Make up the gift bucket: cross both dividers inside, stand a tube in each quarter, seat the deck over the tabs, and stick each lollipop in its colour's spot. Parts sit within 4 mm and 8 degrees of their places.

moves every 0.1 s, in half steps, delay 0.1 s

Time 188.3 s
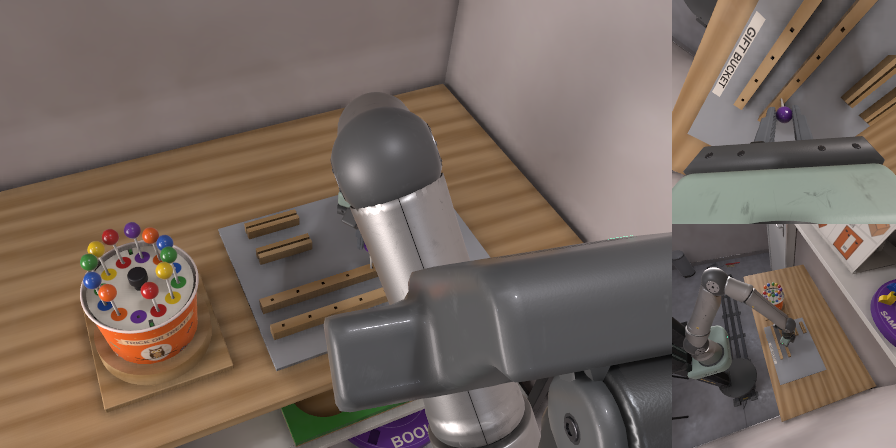C547 R522714437500600500407500537023e515600366

R502500500
R500490500
R498478500
R496458500
R494444500e503482472
R480438491500504500500
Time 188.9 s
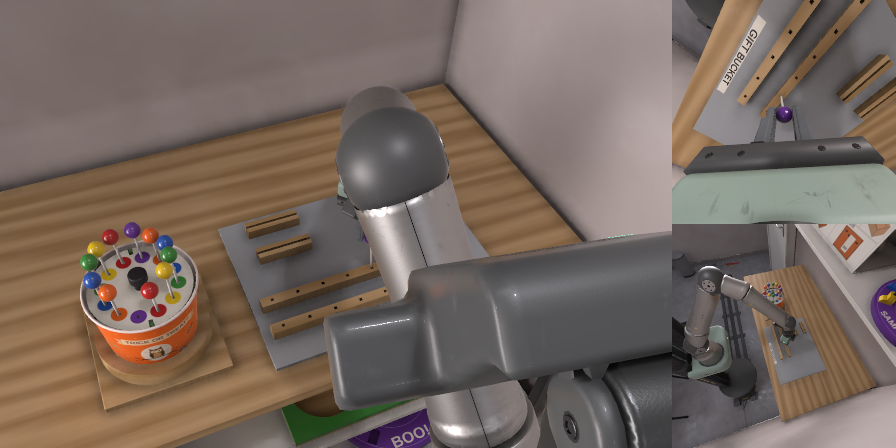C547 R521706437500600500407500537023e516597361

R459440480500508500500
R436442465500512500500
R418446454500516500500
R407448449502520502500
R405450447502520502500
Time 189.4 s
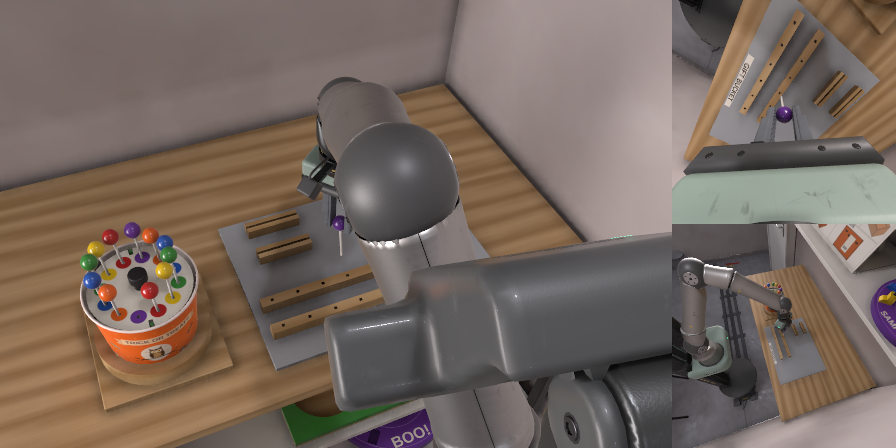C547 R502690427499600501413499549023e516591346

R407448447500520502500
R405448447500520502500
R405450447500520502500e492492454
R405448447502520500500
R403448447502520500500
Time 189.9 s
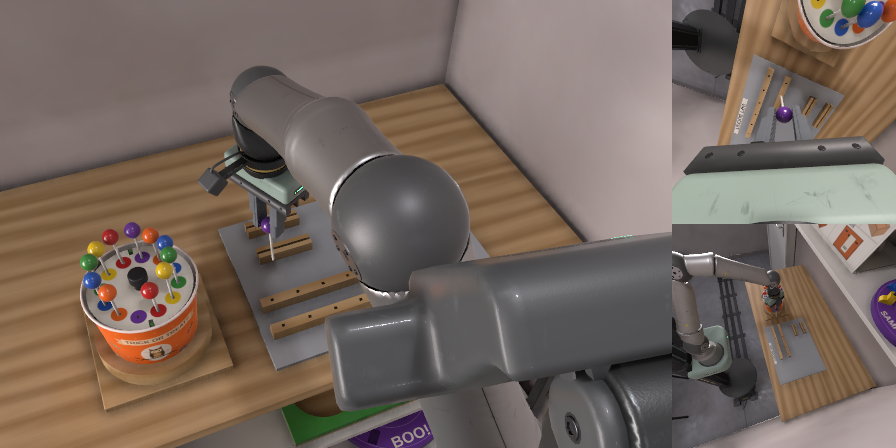C547 R476676412499600503424497565023e514588333

R405448447500520502500
R405448445500520504500
R403450445500520502500
R403450447502520502500
R407456449502520502500
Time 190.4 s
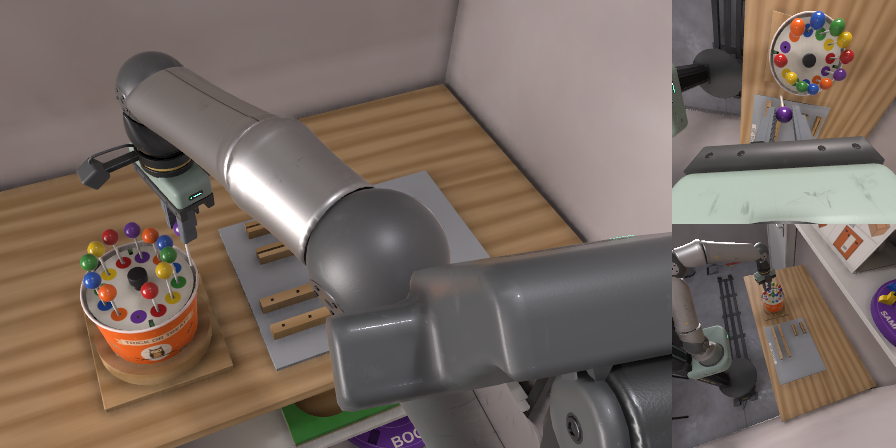C547 R450661396498600505438495578023e509589326

R424480456500520502500e461518480
R440514467500520502500
R465556484500516502500
R488582495500510502500
R498580500500506502500
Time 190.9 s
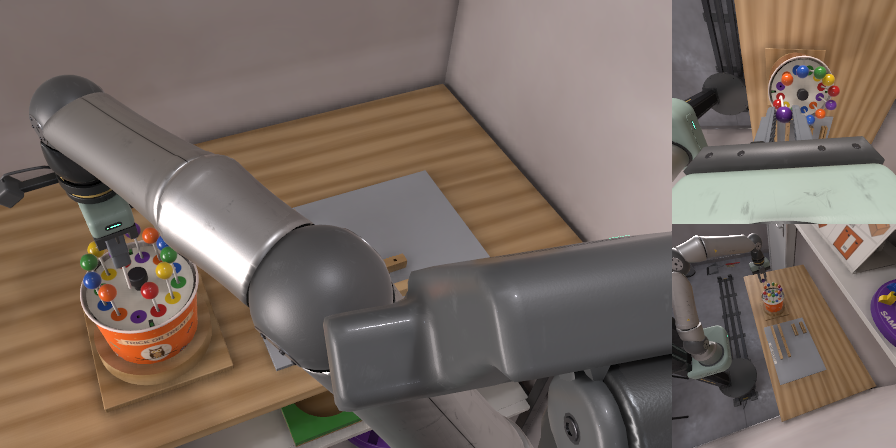C547 R436669389498600505451494587023e500594322

R500562500
R502538500
R500520500
R500508500
R500502500
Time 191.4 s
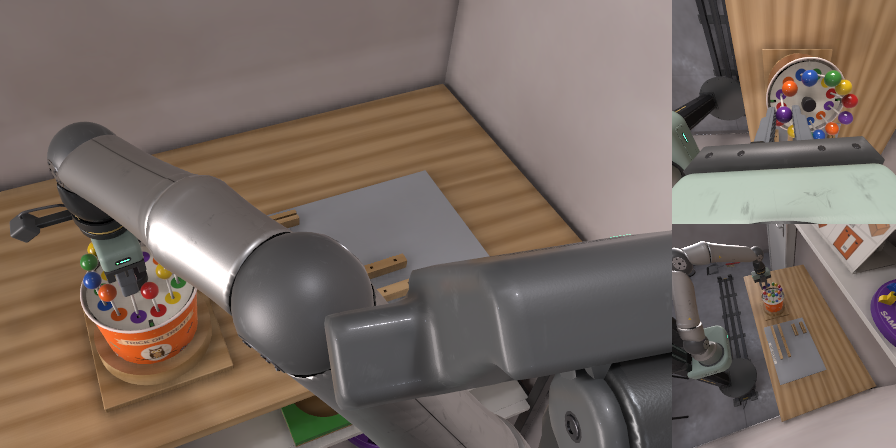C547 R436679389497600505452494588023e498595323

hold
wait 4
R498504502
R498508502
R500510500
R500508500
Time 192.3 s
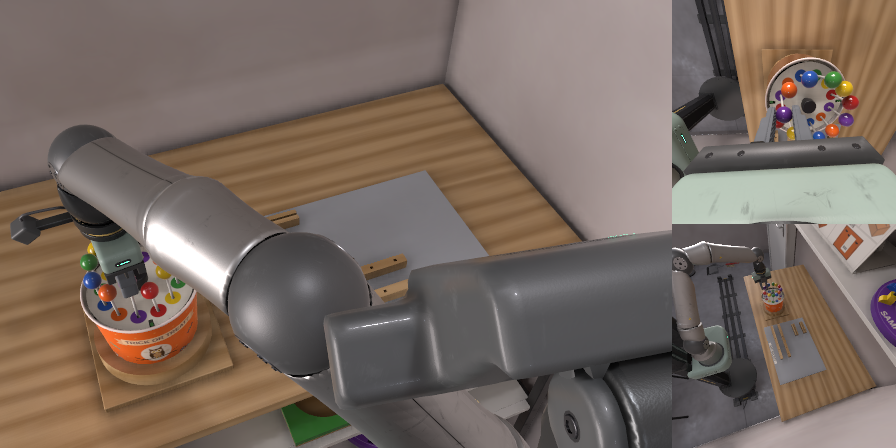C547 R436680389497600505452494588023e497596323

R500510500
R500510500
hold
hold
hold
R500508500504500500500
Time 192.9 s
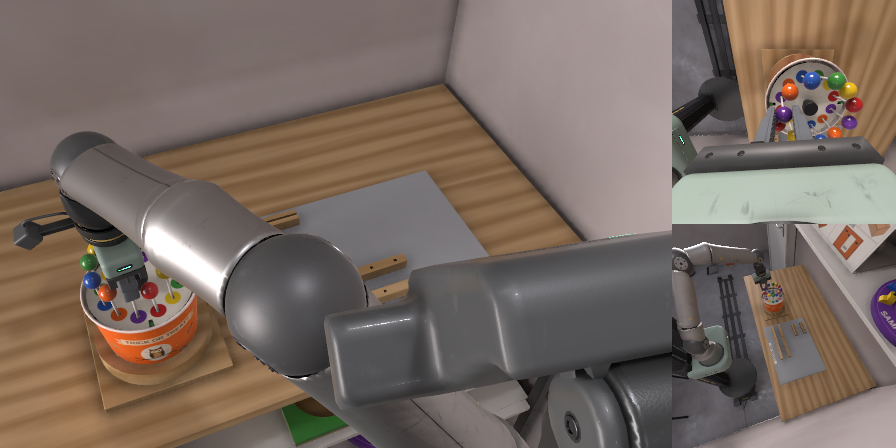C547 R436682389497600505452494588023e497596323

R500514498506500500500
R500514496506500500500
R500512498504500500510
R502508498502500500509
hold
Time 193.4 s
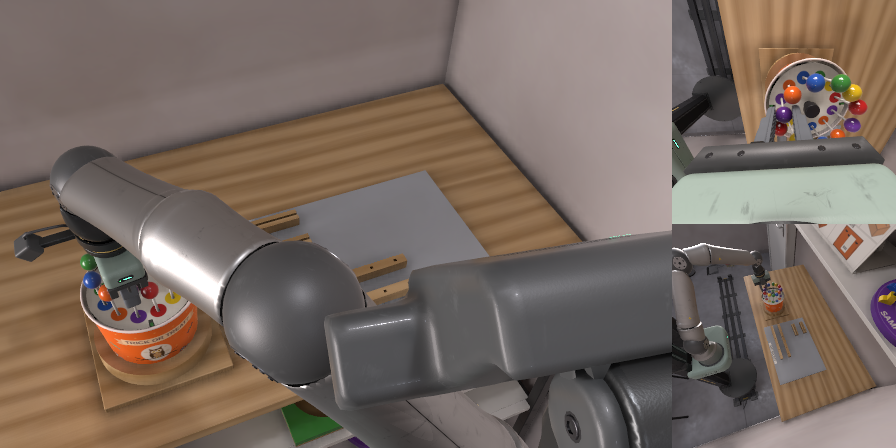C547 R436685388497600509452491587032e496596321

R500500500
R498498500
R500488500
R502476500500500502500
R503456512494502506500
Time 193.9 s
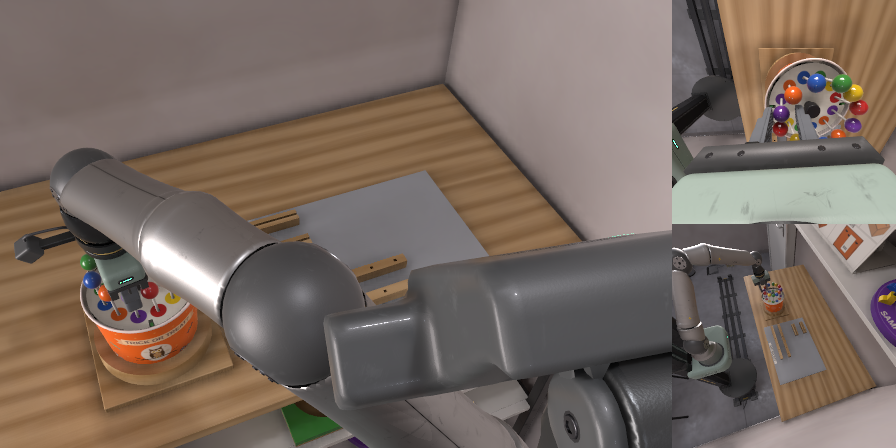C547 R436683388497599510452490587032e498595321

R506442530487506513540
R509440550479508521540
R509442560475510525540
R507458550479508519528
R504476530487504513500
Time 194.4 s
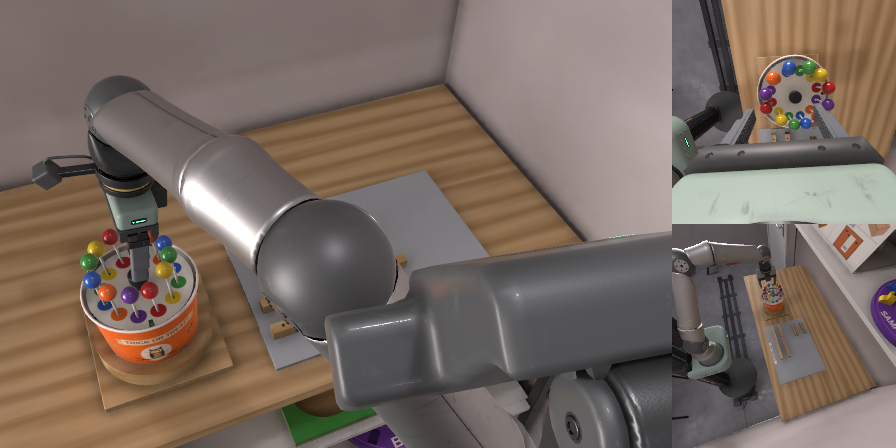C547 R438668400481598494459497591098e503594333

R501490512494502506500
hold
hold
hold
hold
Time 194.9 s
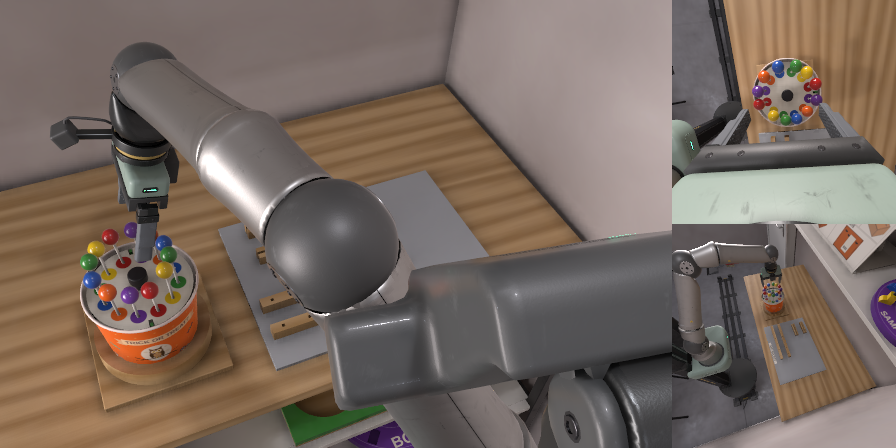C547 R438666402477597490461500592100e503594335

R510508503502500492460
R520518509505500484460e482512491
R529532513511500475460
R535540514513500471460
R527540511511500477460
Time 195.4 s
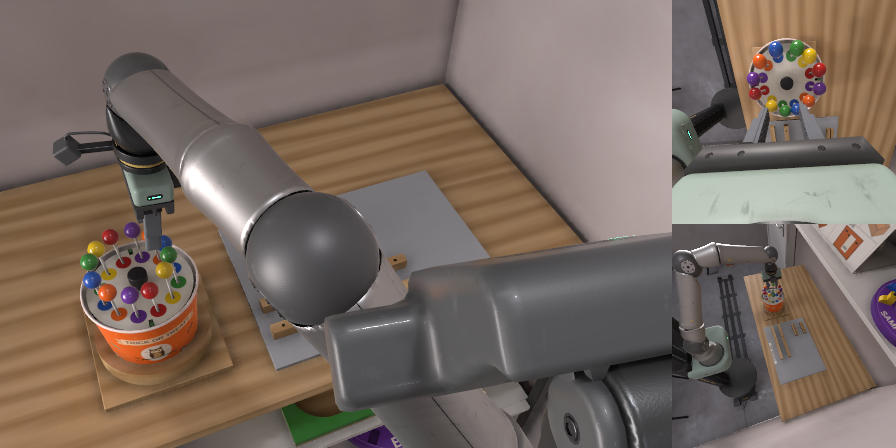C547 R444672404494600497461500592019e498597333

R514534507505500486481
R506524504
R502514502
R502506498
R500502498
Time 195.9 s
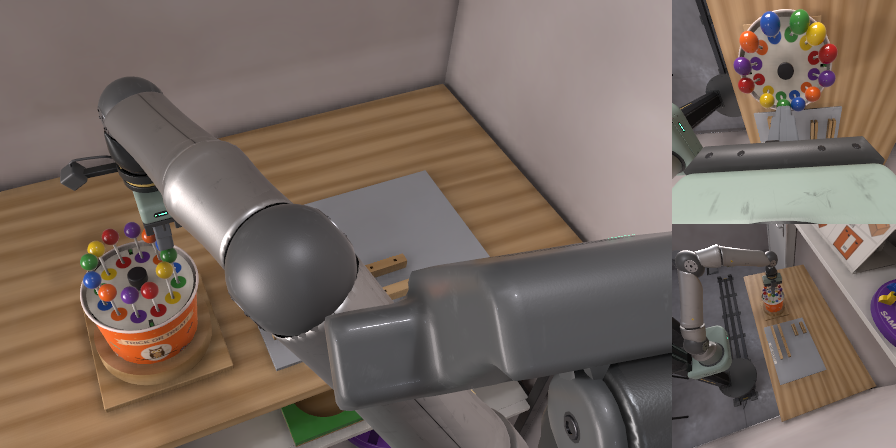C547 R446678405500600499461500592000e495599333

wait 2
R500504500
R500510500
R500512500
R500510500
R502504500
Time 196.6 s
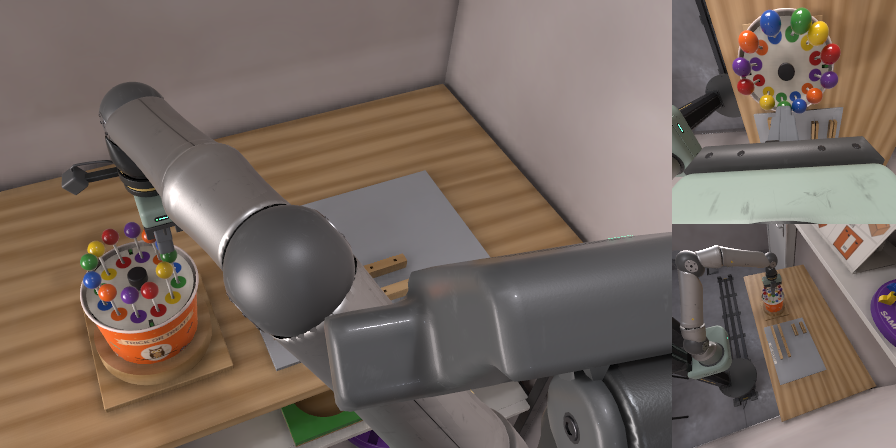C547 R446680405500600499461501592000e495599333

R504502498
R506502498
R508502496
R510502495
R510502495
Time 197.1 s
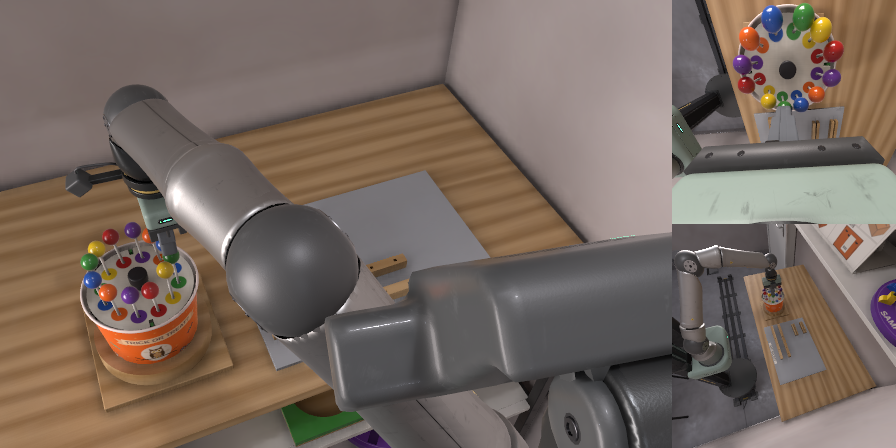C547 R448680405500600500461500592000e496598332

hold
R502502500
R500496500
R500492500
R500486500502500500500
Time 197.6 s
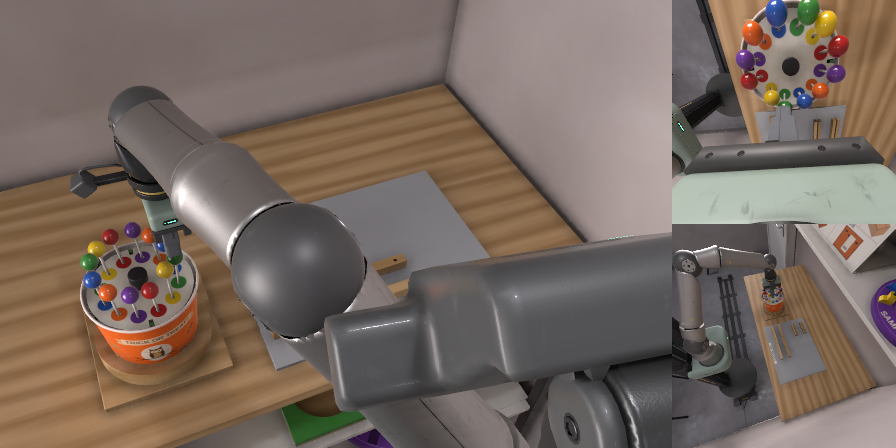C547 R449680404500600499461501592000e497597332

R500486500
R500492500
R500498500
hold
hold
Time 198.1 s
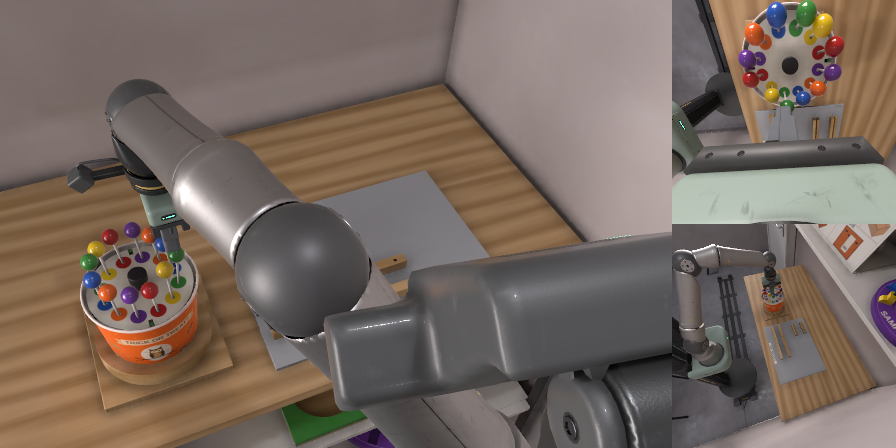C547 R449678404500600500461500592000e498597331

hold
R503502512500512500500
R503504526500524500500
R504512536500532500500
R504522538500534500500
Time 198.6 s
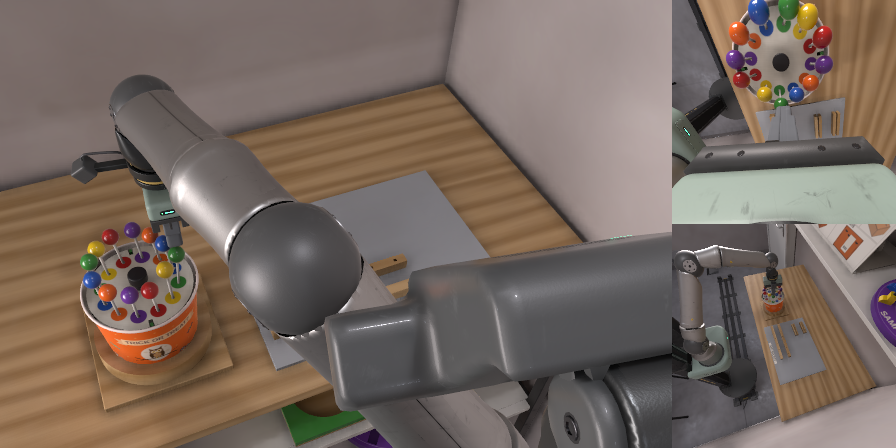C547 R449679409500600500476500597000e495599334

R503528524500522500500
R500528506
R500516494
R502506492500500500500
R502500492
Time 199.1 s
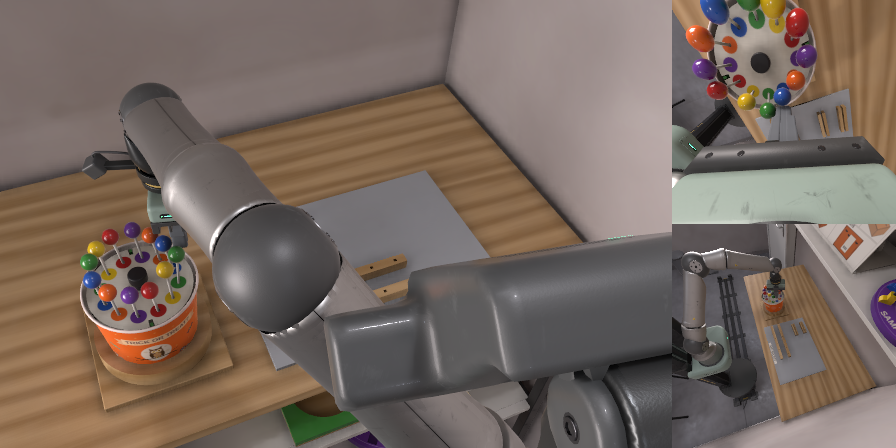C547 R450684411500600500485500599000e492601335

R502500492
hold
R500496498
R500482500
R500468502
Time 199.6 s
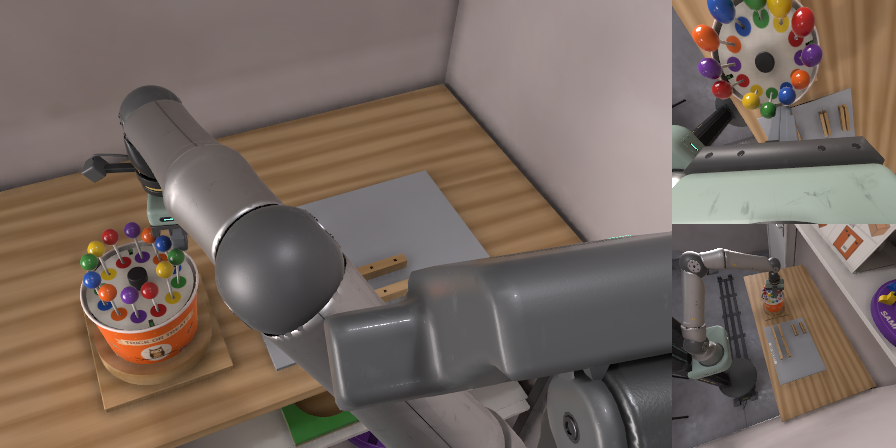C547 R450683410500600500485500599000e493600334

R500462502
R498464500500502500500
R492480492500512500500
R483498483500526500500
R471508471500542500500e477512477
